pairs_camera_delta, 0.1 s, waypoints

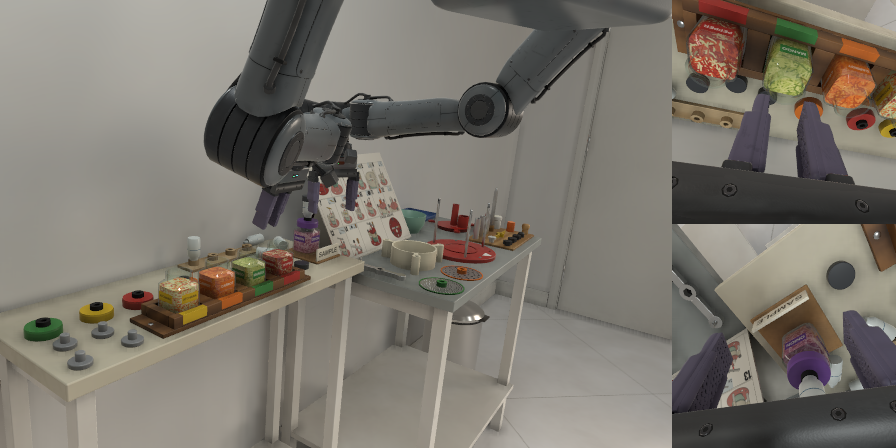R -10 -42 1224, -7 97 24, -84 7 -53, 94. L -135 -9 992, -37 86 35, -48 15 -87, 26. Base. Camera 1220, 7 -97 -24

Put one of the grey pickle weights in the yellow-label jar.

R: position x=+0 y=-1 z=+0 | L: position x=-48 y=+32 z=-82 rotation rx=+1.0 ry=-3.1 rz=+2.2 | base forward=+0 left=+0 turn_left=-0.1
